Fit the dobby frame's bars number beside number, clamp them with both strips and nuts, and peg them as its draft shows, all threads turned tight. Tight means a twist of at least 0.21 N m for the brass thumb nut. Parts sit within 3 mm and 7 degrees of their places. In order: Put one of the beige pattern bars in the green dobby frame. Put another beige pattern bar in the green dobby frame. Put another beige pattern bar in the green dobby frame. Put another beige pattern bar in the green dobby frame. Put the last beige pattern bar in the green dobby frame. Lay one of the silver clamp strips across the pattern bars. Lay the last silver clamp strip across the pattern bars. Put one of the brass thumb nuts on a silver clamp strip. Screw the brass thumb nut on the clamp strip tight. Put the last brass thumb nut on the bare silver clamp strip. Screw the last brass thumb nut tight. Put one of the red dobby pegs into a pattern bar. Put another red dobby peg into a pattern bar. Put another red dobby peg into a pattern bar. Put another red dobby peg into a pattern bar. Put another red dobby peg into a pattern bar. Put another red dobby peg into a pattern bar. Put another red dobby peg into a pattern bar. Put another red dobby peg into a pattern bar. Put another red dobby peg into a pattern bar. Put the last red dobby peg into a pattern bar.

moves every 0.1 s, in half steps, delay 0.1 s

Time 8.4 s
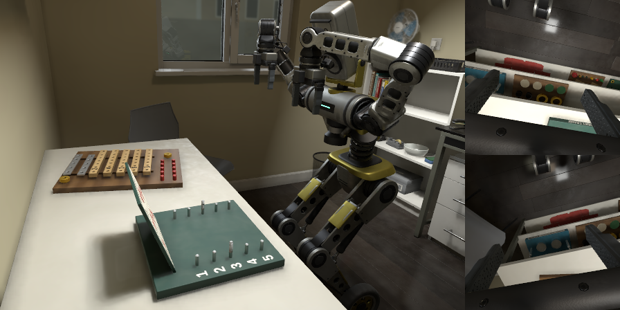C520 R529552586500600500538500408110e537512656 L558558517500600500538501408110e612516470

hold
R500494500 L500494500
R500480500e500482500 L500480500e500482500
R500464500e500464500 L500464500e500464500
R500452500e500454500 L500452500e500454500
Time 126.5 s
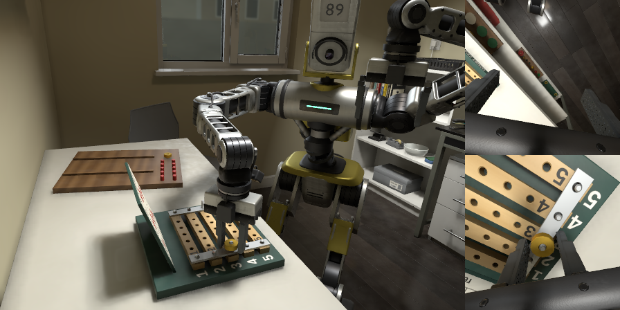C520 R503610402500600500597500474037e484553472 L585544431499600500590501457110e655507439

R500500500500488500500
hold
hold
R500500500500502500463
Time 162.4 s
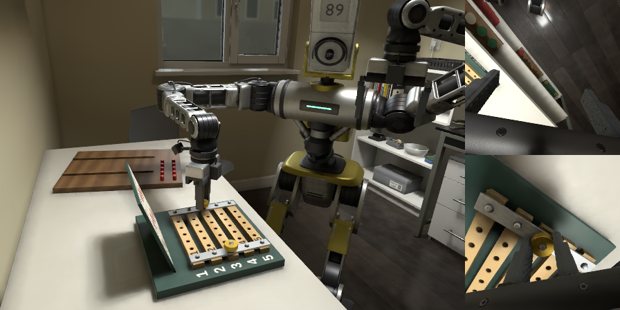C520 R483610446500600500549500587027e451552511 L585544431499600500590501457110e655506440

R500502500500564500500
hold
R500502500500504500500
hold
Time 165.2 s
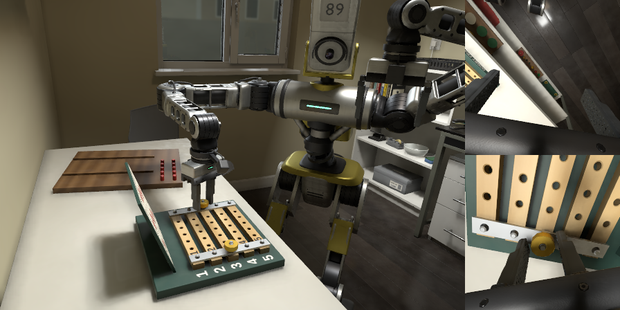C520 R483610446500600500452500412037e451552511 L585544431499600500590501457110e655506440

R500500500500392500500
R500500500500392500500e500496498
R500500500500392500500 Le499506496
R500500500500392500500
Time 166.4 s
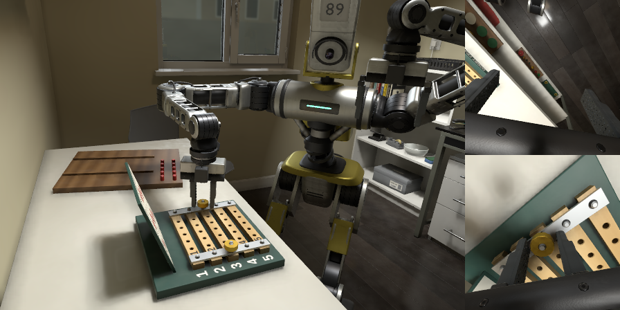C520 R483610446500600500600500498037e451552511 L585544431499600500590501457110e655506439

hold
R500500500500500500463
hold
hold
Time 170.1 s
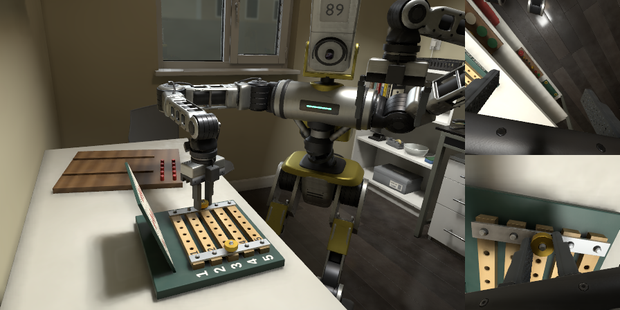C520 R483611446500600500570500571027e451552511 L585544431499600500590501457110e655507439

hold
hold
R500502500500500500510
hold
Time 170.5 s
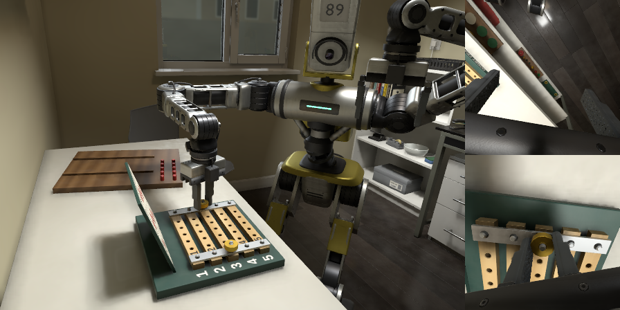C520 R483611446500600500572500569028e451552511 L585544431499600500590501457110e655507439

hold
R500498500500498500500
R500498500500492500500
R500498498500456500500
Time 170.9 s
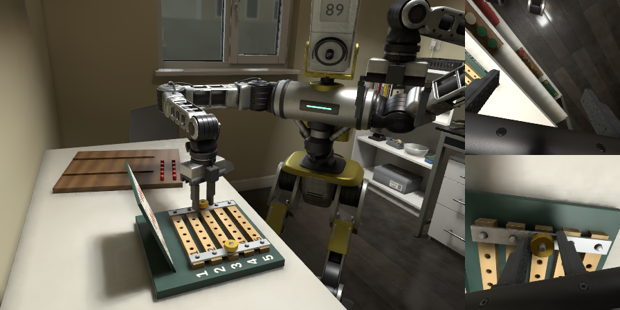C520 R483611446500600500571500570037e451552511 L585544431499600500590501457110e655507439

R500498498500416500500
R500500500500396500500e498494500
R500500502500394500500
R500500500500392500500
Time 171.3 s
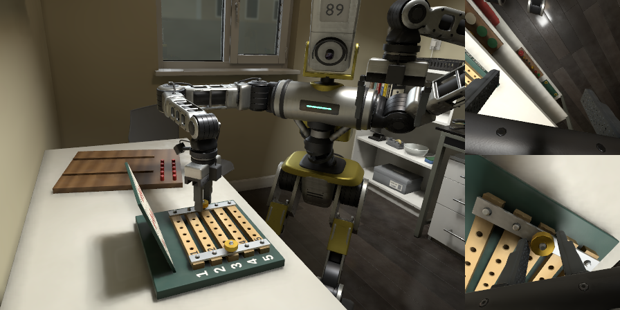C520 R483611446500600500520500598037e451552511 L585544431499600500590501457110e655507439

R500500500500392500500
R500500500500392500500
R500500500500392500500
R500500500500392500500e498496500
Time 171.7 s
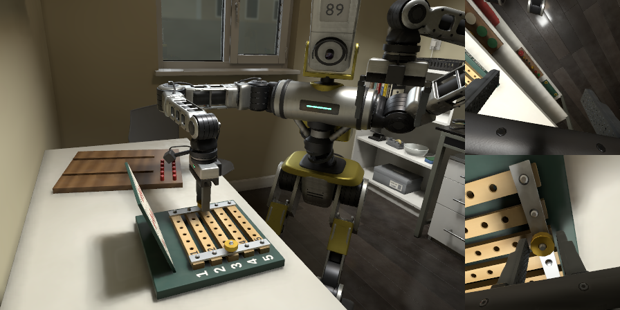C520 R483611446500600500445500583037e451552511 L585544431499600500590501457110e655507439

R500500500500394500500
R500500500500394500500
R500500500500392500500
R500500500500392500500
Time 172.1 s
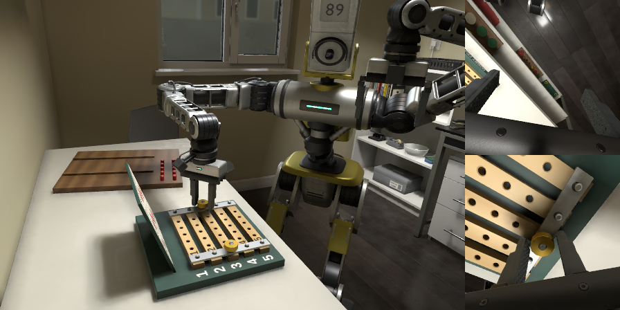C520 R483611446500600500402500520037e451552511 L585544431499600500590501457110e655507439

R500500500500392500500e498496500
R500500500500392500500
R500500500500392500500
R500502500500392500500
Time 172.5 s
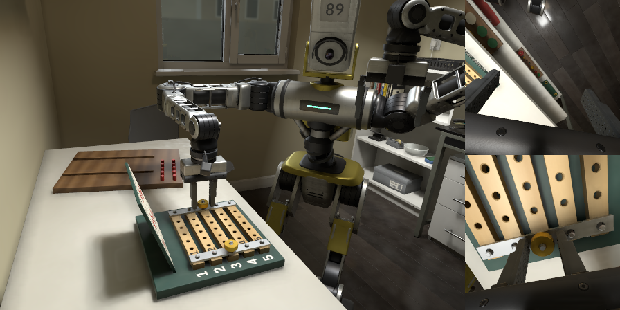C520 R483611446500600500412500453037e451552511 L585544431499600500590501457110e655507439

R500500500500394500500
R500500500500394500500
R500500500500392500500e498496500
R500500500500392500500
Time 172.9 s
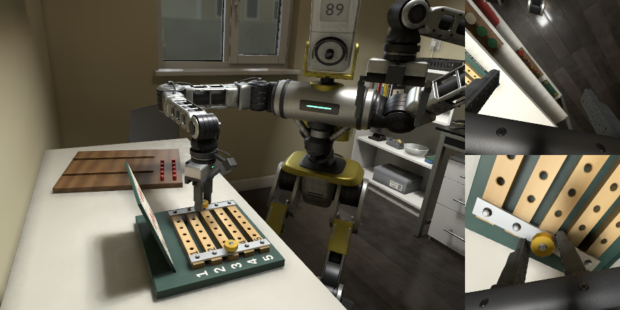C520 R483611446500600500480500402037e451552511 L585544431499600500590501457110e655507439

R500498500500392500500
R500500500502392500500
R500500500500392500500
R500500500500392500500e498496500
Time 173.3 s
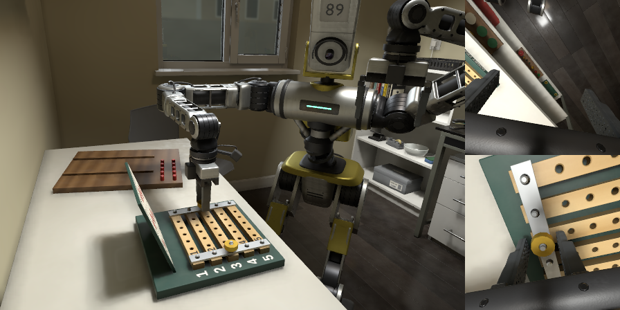C520 R483611446500600500555500417037e451552511 L585544431499600500590501457110e655507439

R500500500500394500500
R500500498500394500500
R500502500502400500500
R500500500500436500500
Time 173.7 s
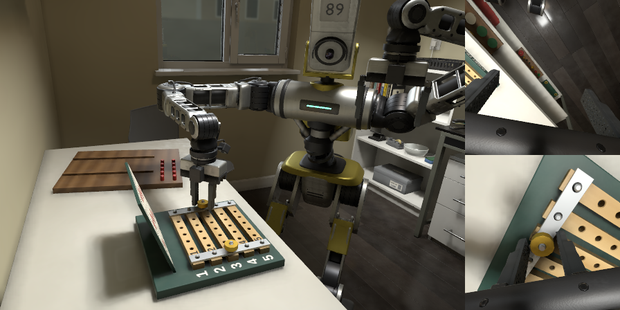C520 R483611446500600500598500479037e451552511 L585544431499600500590501457110e655506439

R500500500500474500500
hold
R500500500
R500500500500502500486
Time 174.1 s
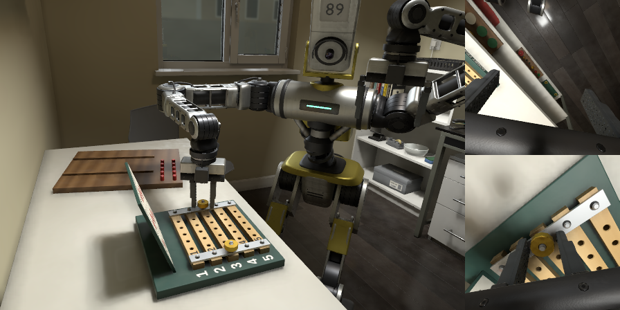C520 R483611446500600500600500499037e451552511 L585544431499600500590501457110e655506439

hold
hold
hold
R500500500500506500493
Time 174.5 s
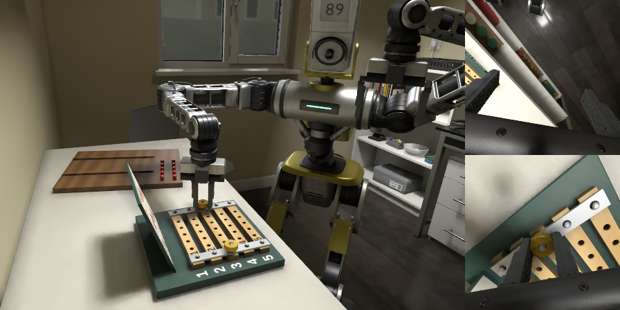C520 R483611446500600500600500498027e451552511 L585544431499600500590501457110e655506439

R500500500500544500504
R500500500500584500500e498496500
R500500500500604500500
R500500500500606500500
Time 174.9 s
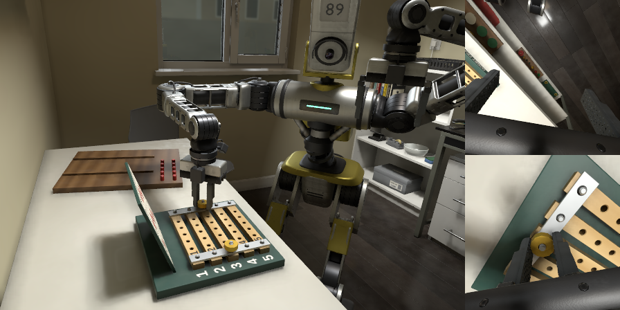C520 R483611446500600500587500451027e451552511 L585544431499600500590501457110e655507439

R500500500500608500500
R500500500500608500500
R500500500500608500500e498496500
R500500500500608500500
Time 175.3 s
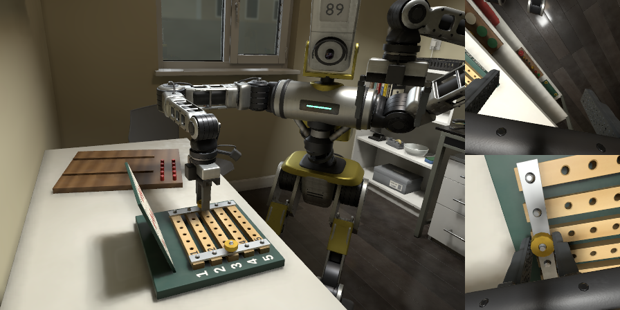C520 R483611446500600500527500404027e451552511 L585544431499600500590501457110e655507439

R500500500500608500500
R500500500500608500500
R500500500500608500500
R500500500500608500500e498496500
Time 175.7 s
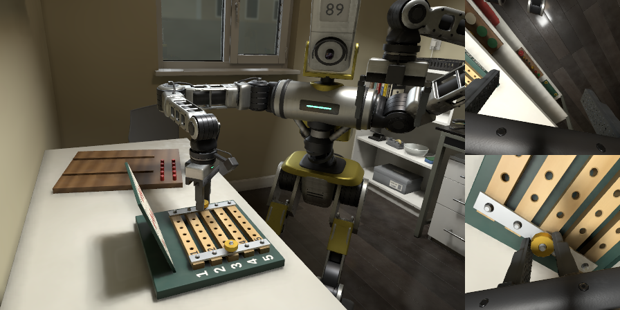C520 R483611446500600500451500413027e451552511 L585544431499600500590501457110e655507439

R500500500500608500500
R500500500500606500500
R500500500500606500500
R500500500500608500500
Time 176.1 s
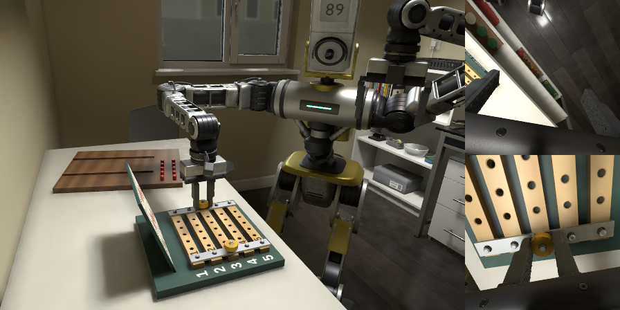C520 R483611446500600500404500473027e451552511 L585544431499600500590501457110e655507439

R500500500500608500500e498496498
R500500500500608500500
R500500500500608500500
R500500500500608500500
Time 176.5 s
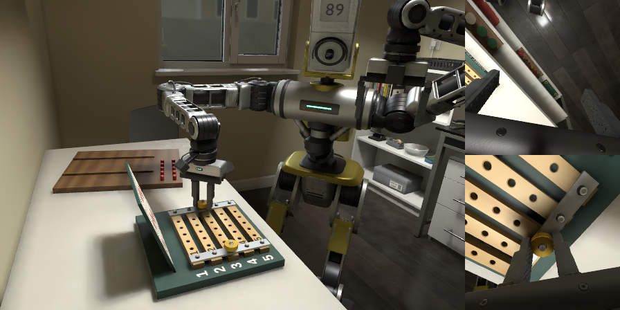C520 R483611446500600500413500549027e451552511 L585544431499600500590501457110e655507439

R500500500500608500500
R500500500500608500500
R500500500500608500500e498494498
R500500500500608500500
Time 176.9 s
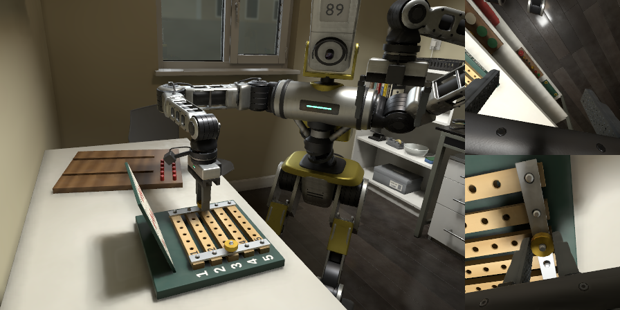C520 R483611446500600500464500593027e451553511 L585544431499600500590501457110e655507439

R500500500500608500500
R500500500500608500500
R500500500500608500500
R500500500500600500500
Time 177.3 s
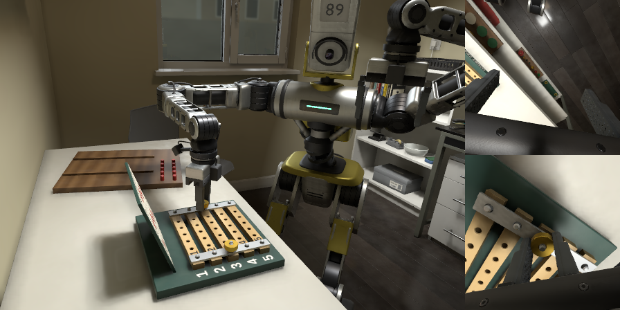C520 R483611446500600500549500587027e451552511 L585544431499600500590501457110e655507439

R500500500500564500500
R500500500500526500500
hold
hold
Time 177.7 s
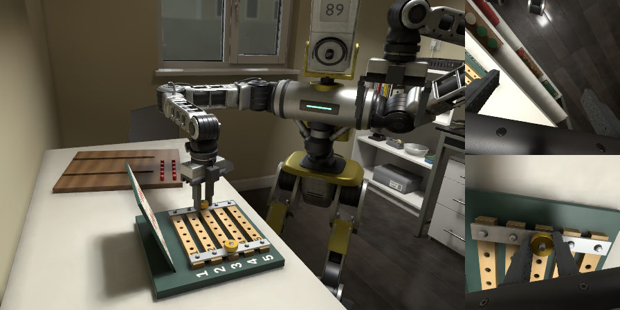C520 R483611446500600500571500571027e451553511 L585544431499600500590501457110e655507439

R500500500500504500510
hold
hold
hold
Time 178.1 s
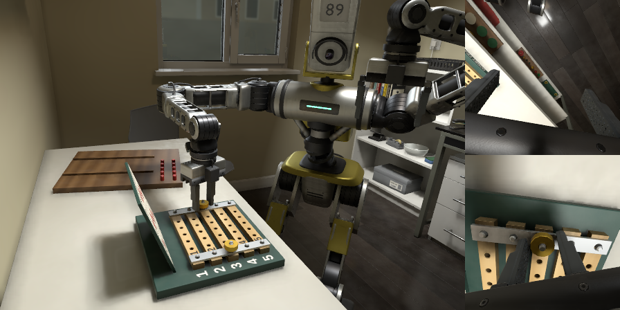C520 R483611446500600500572500570037e451553511 L585544431499600500590501457110e655507439

R500500500500494500500
R500500500500456500500e498492500
R500500500500416500500
R500498500500396500500
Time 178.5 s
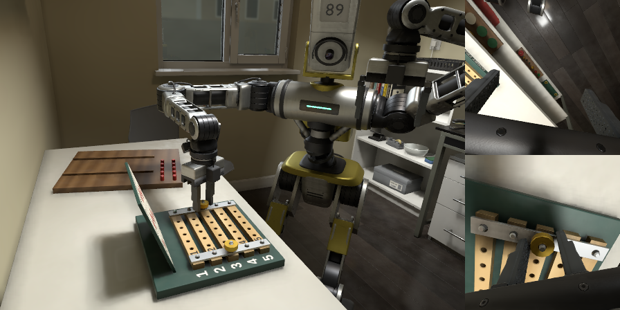C520 R483611446500600500547500588037e451552511 L585544431499600500590501457110e655507439

R500500500500400500500
R500500500500436500500
hold
hold
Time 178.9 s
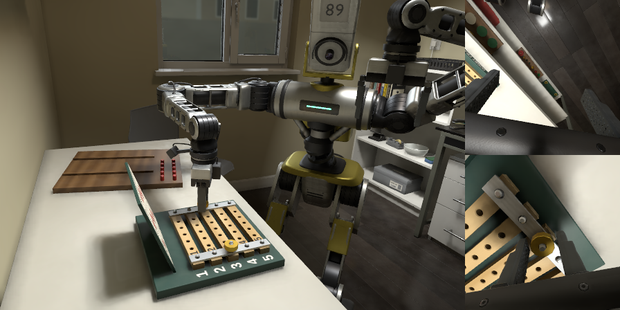C520 R483611446500600500502500600037e451552511 L585544431499600500590501457110e655507439

R500500500500500500500
hold
R500500500500500500485
hold
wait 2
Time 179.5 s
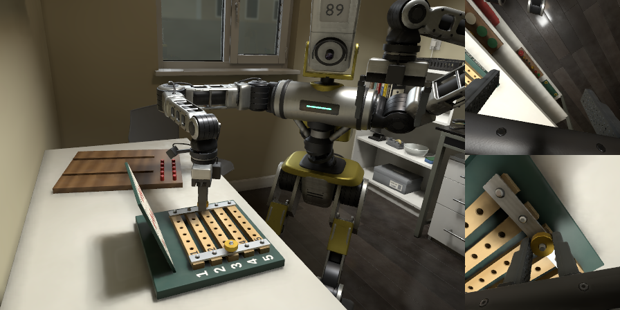C520 R483611446500600500501500600027e451552511 L585544431499600500590501457110e655507439

R500500500500504500500
R500500500500526500493
R500500500500544500504
R500502500500536500500
R500502500500516500490
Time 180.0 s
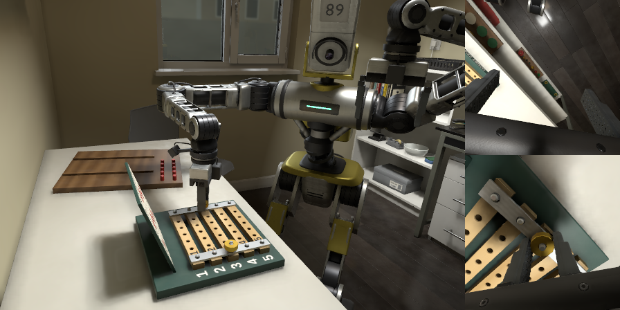C520 R483611446500600500516500599029e451552511 L585544431499600500590501457110e655507439

hold
hold
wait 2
R500500500500502500510
R500500500500502500507
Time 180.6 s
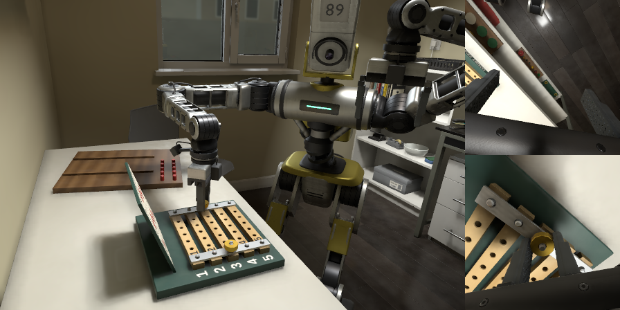C520 R483611446500600500522500597028e451553511 L585544431499600500590501457110e655507439

hold
hold
R500488500
R500466500
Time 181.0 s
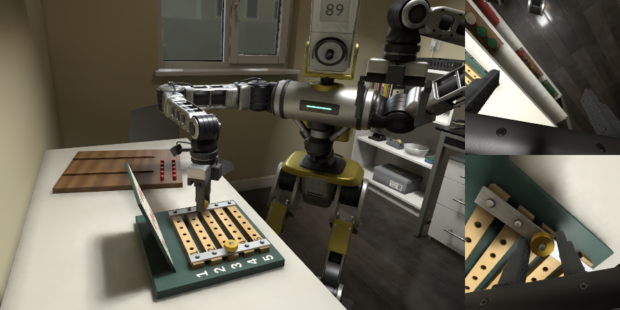C520 R483611446500600500523500597035e451552511 L585544431499600500590501457110e655507439

R496454507500492500500
R490462520500480500500
R483476529500470500500
R482492535502464500500
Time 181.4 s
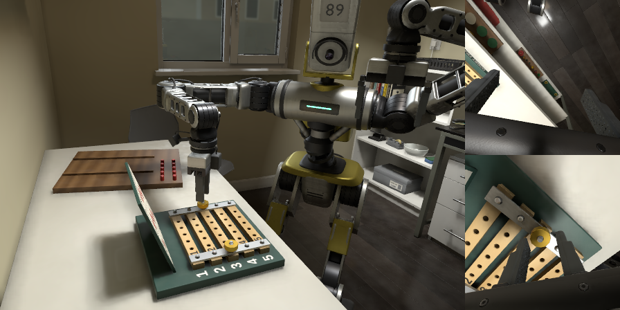C520 R482603449500600499514501599035e450549515 L585544431499600500590501457110e655507439

R482500535502462500500
R482504535500462500500e492496537
R480504535500462500500
R480504535500462500500
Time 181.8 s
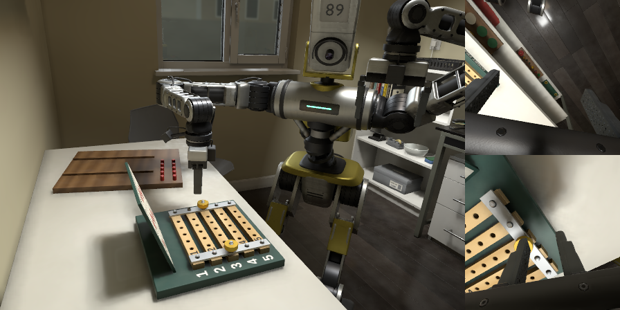C520 R478603456500600500486500599035e448549523 L585544431499600500590501457110e655507439

R482504535500462500500
R482504535500462500500
R482504535500462500500
R480504535502462500500
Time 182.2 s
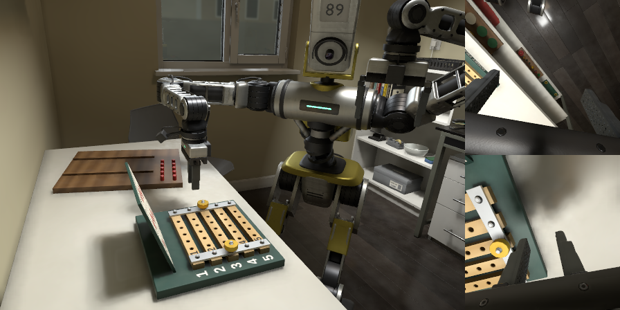C520 R474603463500600500462500593035e447550530 L585544431499600500590501457110e655507439

R482504535502462500500
R482504535500464500500
R482504537500464500500
R480504537500462500500
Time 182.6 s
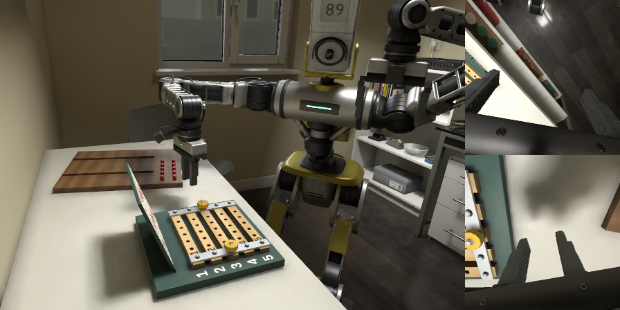C520 R470604471500600500436500577035e447551541 L585544431499600500590501457110e655507439

R480502535500462500500
R482502535500462500500
R482504535502462500500
R480504535502462500500
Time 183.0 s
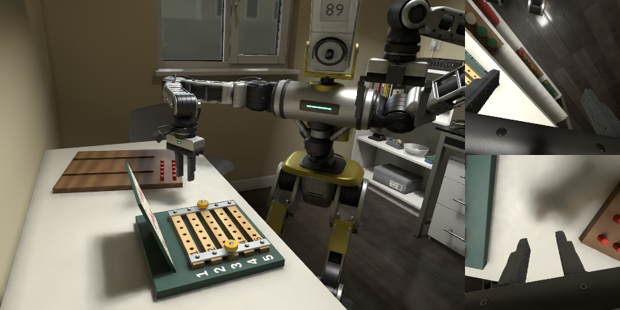C520 R466605479500600500417500556035e448551550 L585544431499600500590501457110e655507439

R480504535500462500500
R482504535500462500500
R482504535500462500500
R482502535500462500500
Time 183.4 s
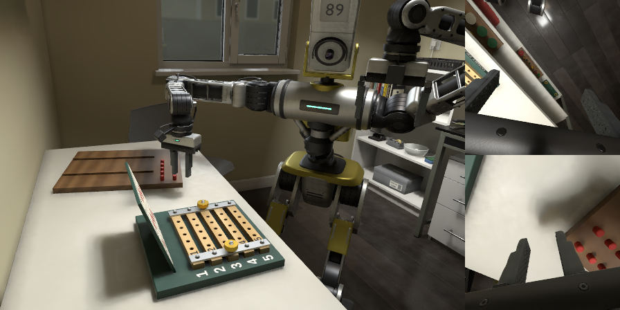C520 R462606486500600500405500530035e450552558 L585544431499600500590501457110e655507439

R482502535500462500500
R482504535500462500500
R482504535500464500500
R482504535502464500500
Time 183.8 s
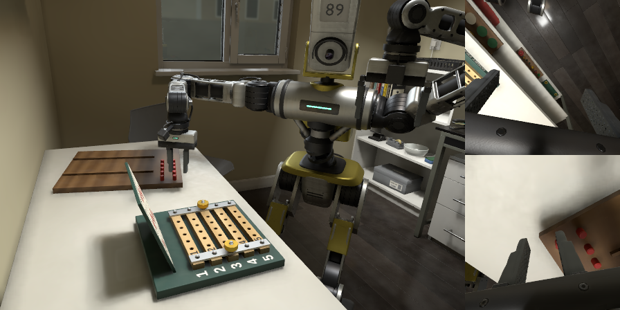C520 R458606493500600499400500506035e452552565 L585544431499600500590501457110e655507439

R483502531502468500500
R487502524500474500500
R493502515500484500500
hold
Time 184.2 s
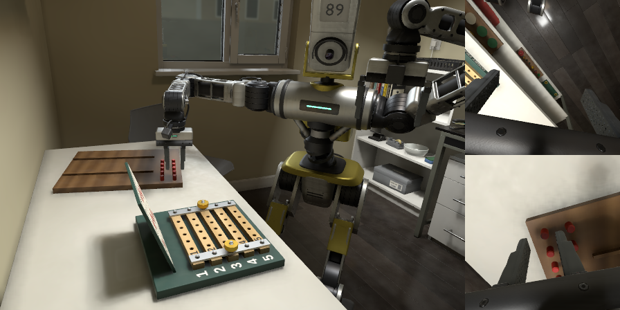C520 R455607500500600500402500482035e456551572 L585544431499600500590501457110e655507439

hold
hold
R498520500500500498486
R498540500
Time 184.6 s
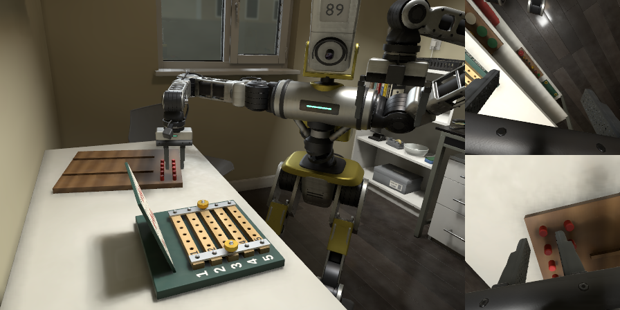C520 R455607500500600500402500480035e456551572 L585544431499600500590501457110e655507439

R498546500
R500538500
R500522500
R500508500
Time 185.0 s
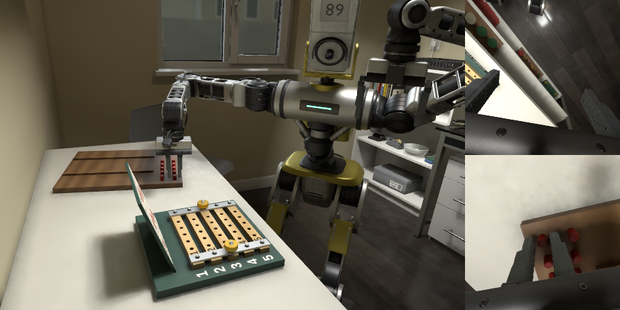C520 R455616500500600500402500480021e455552571 L585544431499600500590501457110e655507439

hold
hold
R500500502500500500478
hold
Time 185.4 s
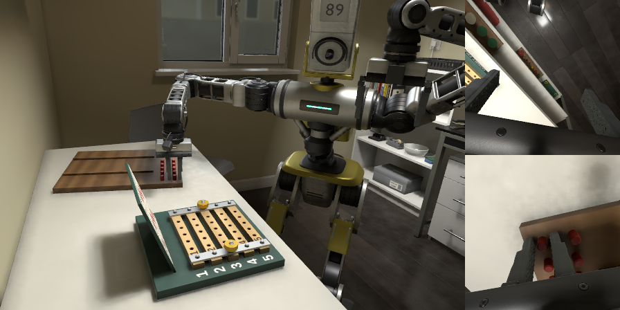C520 R454617500500600500402500480013e455552571 L585544431499600500590501457110e655507439

hold
hold
R500496500
R500476498
R501450496
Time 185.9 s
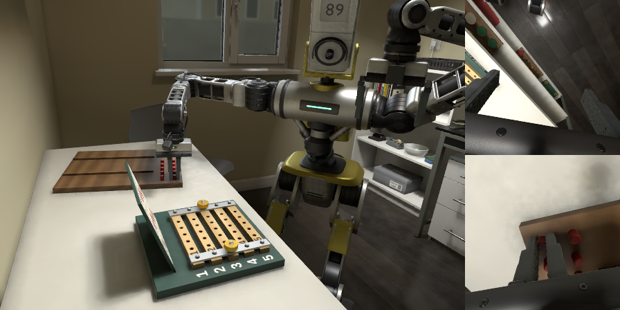C520 R454616500500600500402500480011e455551572 L585544431499600500590501457110e655507439

R505424485500498500500
R509414467
R516436436500496500500
R524468407500494500500
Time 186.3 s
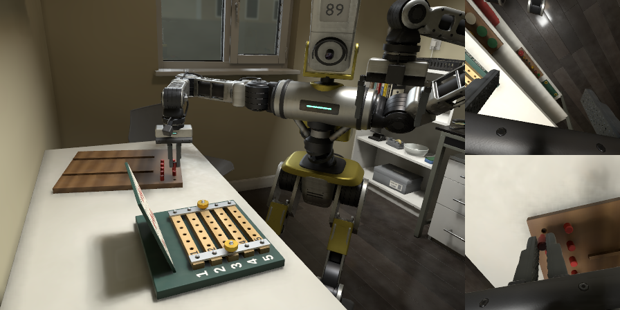C520 R456600495500600500402500479011e452551565 L585544431499600500590501457110e655507439

R528490391500492500500e466490384 Le500500500
R530500390500492500500e476486384
R528500389500492502500
R529504392500492500500
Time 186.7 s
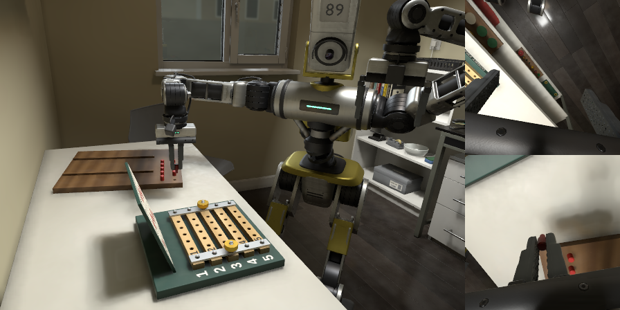C520 R461598476500600500403500475011e447549546 L585544431499600500590500457110e655507439

R530502390498492500500
R530502390498492500500
R528502389498492502500
R528502391498492502500
